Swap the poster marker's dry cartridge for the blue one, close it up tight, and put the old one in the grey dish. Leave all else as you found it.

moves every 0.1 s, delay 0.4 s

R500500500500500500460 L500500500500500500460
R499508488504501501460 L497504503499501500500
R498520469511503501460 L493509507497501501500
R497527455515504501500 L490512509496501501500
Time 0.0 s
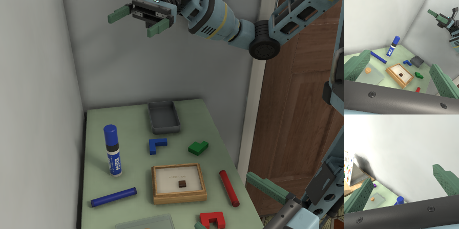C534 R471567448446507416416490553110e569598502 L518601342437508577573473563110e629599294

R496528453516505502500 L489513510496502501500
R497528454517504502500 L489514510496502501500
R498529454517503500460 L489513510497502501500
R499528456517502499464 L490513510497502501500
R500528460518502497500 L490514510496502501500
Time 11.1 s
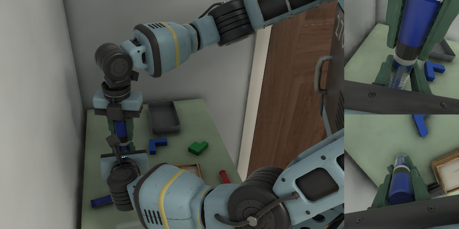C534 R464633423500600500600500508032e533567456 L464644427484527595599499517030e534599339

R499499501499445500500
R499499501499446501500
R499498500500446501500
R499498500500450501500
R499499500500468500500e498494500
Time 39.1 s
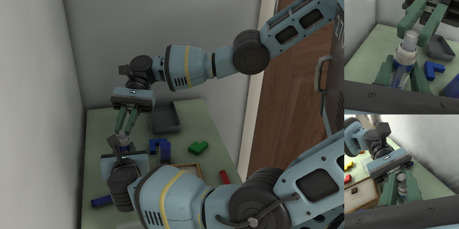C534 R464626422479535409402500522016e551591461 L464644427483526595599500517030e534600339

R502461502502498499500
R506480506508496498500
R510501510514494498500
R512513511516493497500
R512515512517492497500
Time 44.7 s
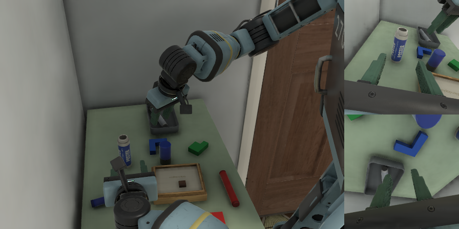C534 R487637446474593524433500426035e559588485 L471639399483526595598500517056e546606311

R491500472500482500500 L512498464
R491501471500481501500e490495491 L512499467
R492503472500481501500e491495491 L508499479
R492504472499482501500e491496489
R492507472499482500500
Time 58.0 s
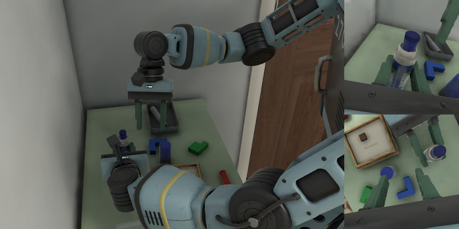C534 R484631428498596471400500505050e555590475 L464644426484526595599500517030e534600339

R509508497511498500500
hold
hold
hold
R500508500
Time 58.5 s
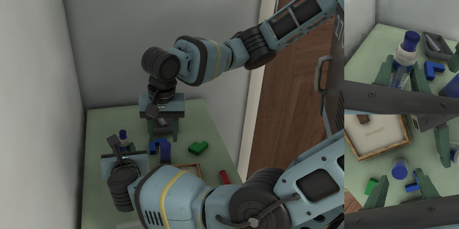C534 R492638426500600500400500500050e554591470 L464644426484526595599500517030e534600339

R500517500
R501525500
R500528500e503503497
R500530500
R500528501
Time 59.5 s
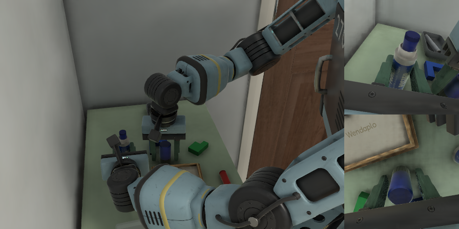C534 R492655426500600500400500499050e557594467 L464644426484526595599500517030e534599339

R500500500500500500460
R500500500500500500460
R500500500500500500469
R500496500
R500478500500496500500
R498458500500492500500
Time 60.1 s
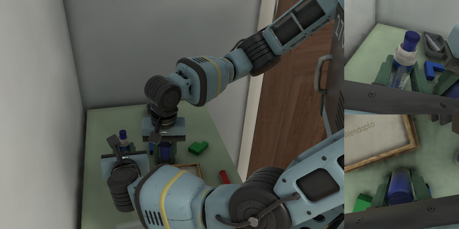C534 R492655426500600500400500499031e557594467 L464644426484526595599500517030e534599339

R493449499500490500500
R487451499500489499500e480480505
R477455497500488499500e474474499
R470460497500487500500
R464471496499486500500
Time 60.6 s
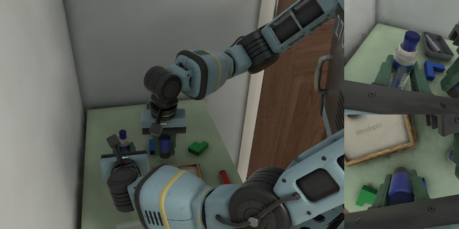C534 R491643426499600500400499492031e554591470 L464644426484526595599500517030e534599339

R462485496499486500500 L500500500
R461498496500486500500
R464505496500484501500
R479506498500472501500
R493502500499458502500
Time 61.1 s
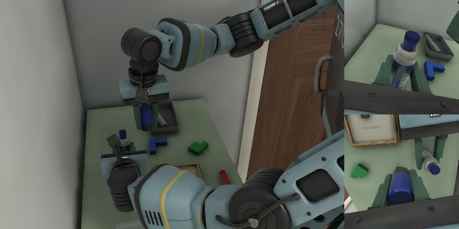C534 R476623425501600499405501468031e540576464 L464644426483526595599500517030e534600339

R499500501499451501500
R500500501500449501500
R500500500500449500500
R500501500499449500500e497492504
R499500500499450500500
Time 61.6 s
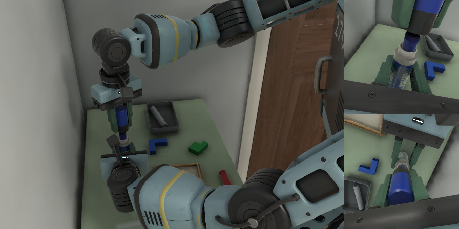C534 R465624423500600500435500424031e534568457 L464644426484526595599500517030e534600339

R500500501500450500500
R501500499499449500500
R500499499499449501500
R500499500500449501500
R500500501500453501500
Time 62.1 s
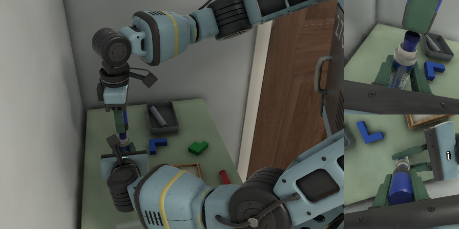C534 R464624424501600500524500403031e533565459 L464644426484526595599500517030e534599339

R500500500500471500500
R500500500500489500500
R500500500500498500500
hold
hold
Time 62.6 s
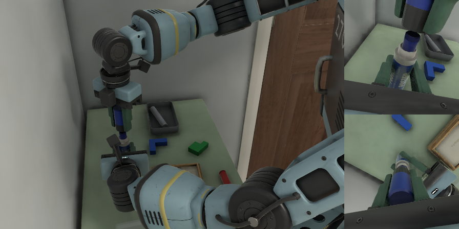C534 R465624424500600500591500458031e532563460 L464644427484526595599500517030e534599339

R500502498
R500505497
R500509498
R500511500
R500510500
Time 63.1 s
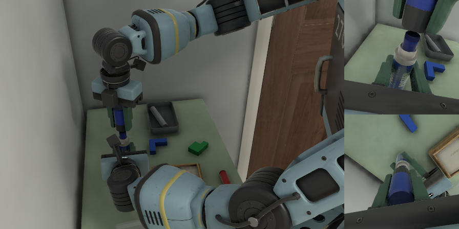C534 R465624424500600500592500462031e532563460 L464644427484526595599500517030e534599339

R500509499
R500507499
R500506500
hold
R499501500
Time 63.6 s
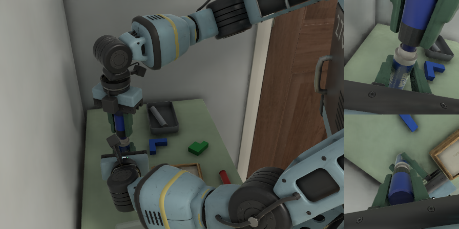C534 R464629423500600500592500462031e533565457 L464644427484526595599500517030e534599339

R500500499
hold
R501501500
R502501502
R500500502
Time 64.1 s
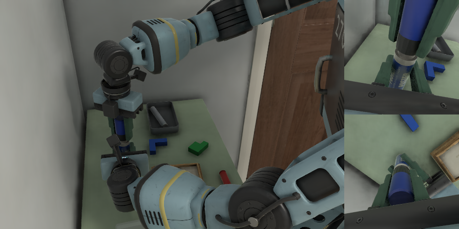C534 R464631423500600500592500462031e533565457 L464644426483526595599500517030e534599339

R499500502
R498500500
R498501499
R500501499
R501501500
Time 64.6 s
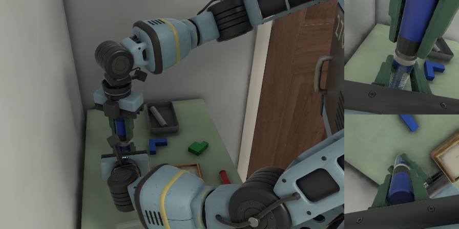C534 R465632423500600500592500462031e533566457 L464644427484526595599500517030e534599339

R501502501
R500503501
hold
hold
R500503501500522500500e499500501
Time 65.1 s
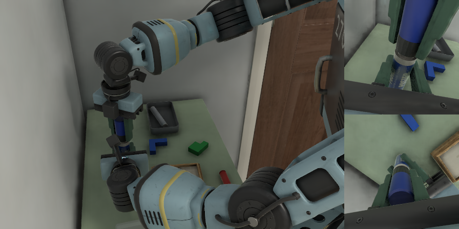C534 R465632423500600500592500462031e533566457 L464644426483526595599500517030e534599339

R500503501500545500500
R500503500500554499500
R501503500501555499500
R501502500501556499500
R501502500500556499500
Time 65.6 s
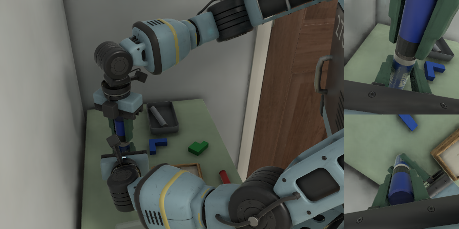C534 R464632423500600500582500443031e533566457 L464644427483526595599500517030e534599339

R501502500500555499500
R501502500500555499500e501503499
R501502499500555499500
R501502499500555499500
R501502499500556499500
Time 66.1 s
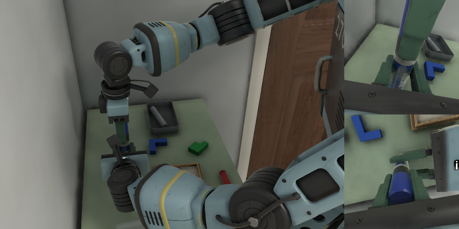C534 R464632423500600500494500400031e534568455 L464644426484526595599500517030e534599339

R501502499500556499500
R501501499500555499500
R501501498500555499500
R501501498500555499500e502503496
R501501498501555499500
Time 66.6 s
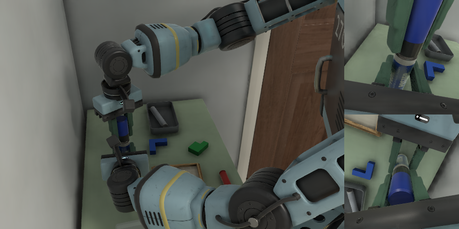C534 R464632423500600500412500453031e535571454 L464644426484526595599500517030e534599339

R501501499500555499500
R501501499500551499500
R500501499500532499500
hold
R500501499500502500500
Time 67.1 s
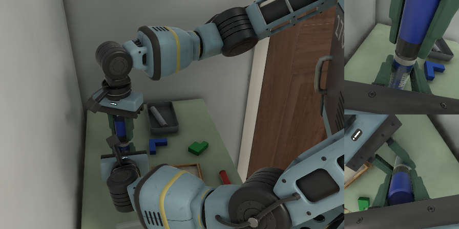C534 R464632423500600500414500551031e536573451 L464644426484526595599499517030e534599339

hold
hold
R500501499500499500514
R500501499500499500508
hold
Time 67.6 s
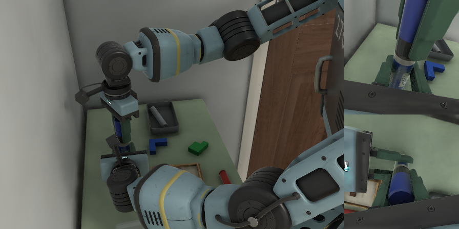C534 R464632423500600500441500580031e537574450 L464644426484526595599500517030e534599339

hold
R500500500499496500500
R500500500499477500500
R500500501500457500500
R500499501500447500500e496493507
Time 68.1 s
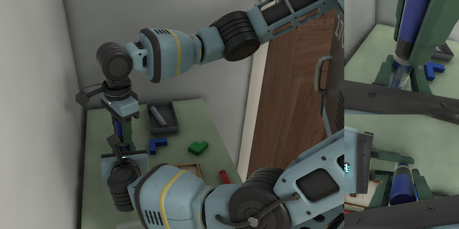C534 R464632423499600500440500580039e537574450 L464644427484526595599500517030e534599339

R500500500499446500500
R500500500499445500500
R500500500499445500500
R500500500499446501500
R500500500499446501500
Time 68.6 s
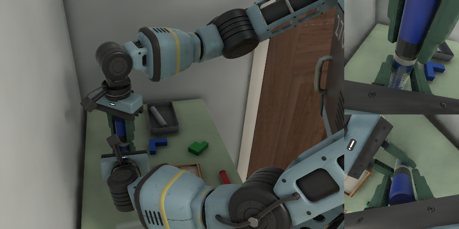C534 R465632423500600500404500529039e536572452 L464644426484526595599500517030e534600339

R500499500499445500500e497493504
R500499500500445500500
R500500500500445500500
R500501500499445500500
R500500500499446501500
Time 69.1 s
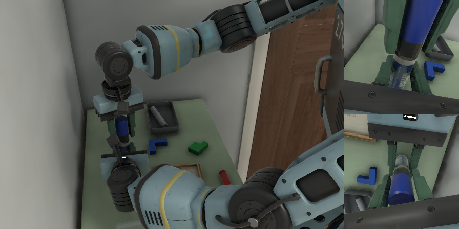C534 R465632423500600500425500433039e534570454 L464644427484526595599500517030e534600339

R500500500499446501500e498494505
R500500500500445500500
R499499501500445500500
R500500499499445500500
R500500500499446501500
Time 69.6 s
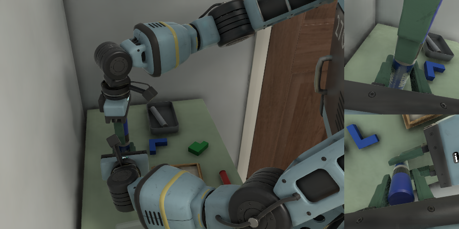C534 R465632423500600500518500402039e534567456 L464644426484526595599500517030e534599339

R500500500500446501500
R500500500500445500500
R500499500500445500500e497494503
R500499500499445501500
R500500501499445501500
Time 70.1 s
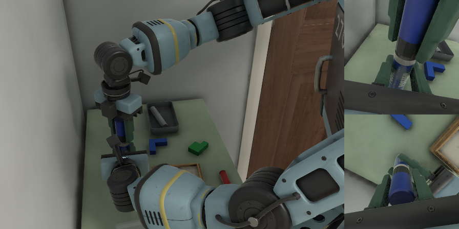C534 R465632423500600500593500464039e533565457 L464644427484526595599500517030e534599339

R499500500500445500500
R500500499500446500500
R500500499499449500500
R500500500499468501500
R500500500500489501500
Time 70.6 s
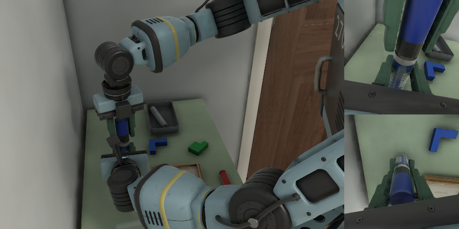C534 R465632423500600500579500562039e532563458 L464644427484526595599500517030e534600339

hold
hold
R500500500500500500461
hold
hold
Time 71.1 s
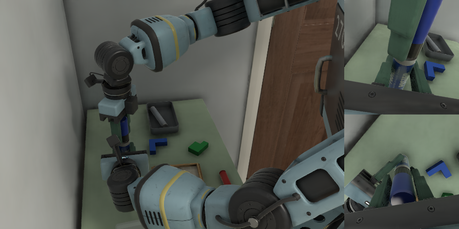C534 R465632423499600500531500595039e532563459 L464644427484526595599500517030e534600339

hold
R500500499500504500500
R500500499500523499500e499498499
R500500500500543499500
R500500500500552500500
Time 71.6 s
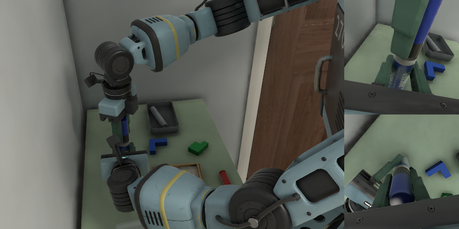C534 R465632423499600500531500595031e532563459 L464644426483526595599500517030e534600339

R500500500500554500500
R500500500500555500500
R500501500500555499500
R500501500500555499500e501501497
R500500500500555500500
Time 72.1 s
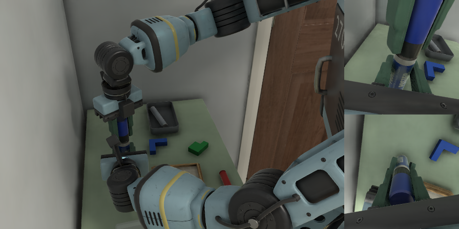C534 R465632423500600500587500550031e532564459 L464644426484526595599500517030e534600339

R500500500500555500500
R500501500500555499500
R500501500501554499500
R500501500501554500500
R500501500500555500500
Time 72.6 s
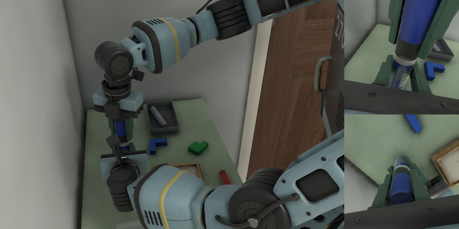C534 R465632423500600500587500451031e533566458 L464644426484526595599500517030e534600339

R500501500500555500500e501502498
R500501500500555500500
R500501500500555499500
R500501500500555499500
R500501500501555500500
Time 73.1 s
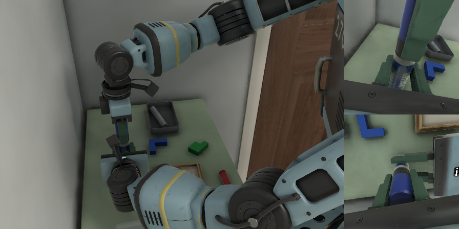C534 R465632423500600500504500400031e534568456 L464644426484526595599500517030e534599339

R500501501501554500500
R500501501500554499500
R500501501500555499500e501503498
R500501500501555499500
R501501500501555499500
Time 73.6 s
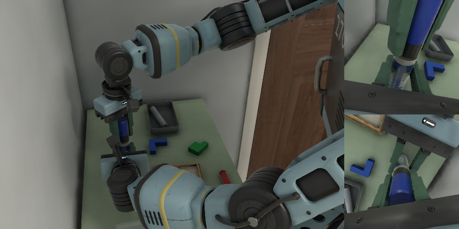C534 R465632423500600500417500444031e535571454 L464644426484526595599500517030e534599339

R501502500501555499500
R501502500500554499500
R501502501500551499500
R501502500500532499500
R501502500500512499500
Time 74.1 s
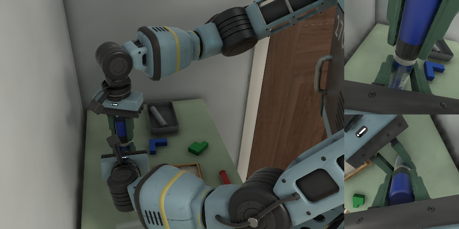C534 R464632423500600500409500542031e536573452 L464644427484526595599500517030e534600339

hold
hold
R501502500500499499514
R501502500500499499508
hold
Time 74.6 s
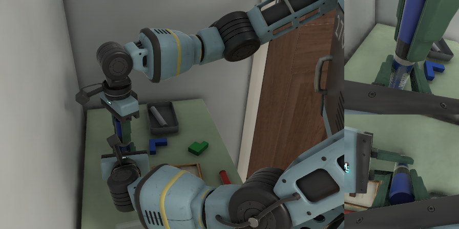C534 R464632423499600500440500580031e537575450 L464644427484526595599500517030e534600339

hold
R500499500500496500500e499497504
R500499500500478501500e498496506
R499499501499457501500
R500500500499447500500
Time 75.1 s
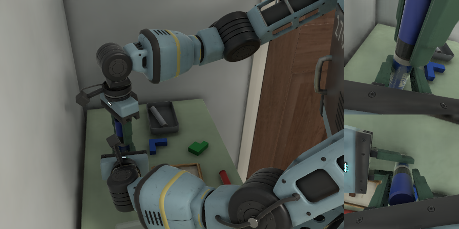C534 R465633423500600500440500580039e537574450 L464644426483526595599500517030e534600339

R501501501500446500500
R500500500499446500500
R499499500499446500500
R500500500499446501500
R500500500499446501500e497495507
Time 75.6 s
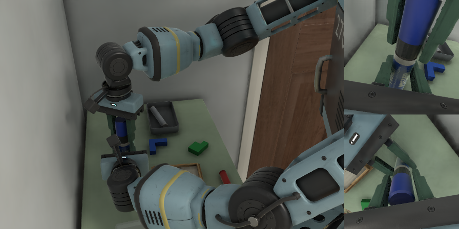C534 R465633423500600500402500519039e536572452 L464644426484526595599500517030e534599339

R500500500500445500500
R500499500500445500500
R500500500499446500500
R500500501499446500500
R500500501500446501500
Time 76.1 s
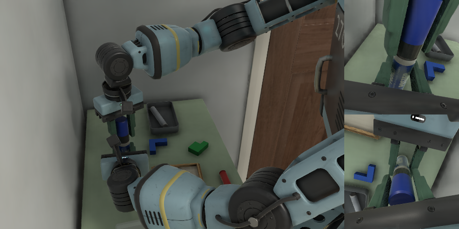C534 R465632423500600500433500426039e534569455 L464644427484526595599500517030e534599339

R500500499499446501500
R500500499499445500500e497493503
R500500500500445500500
R499499501500446501500
R500500500500446500500
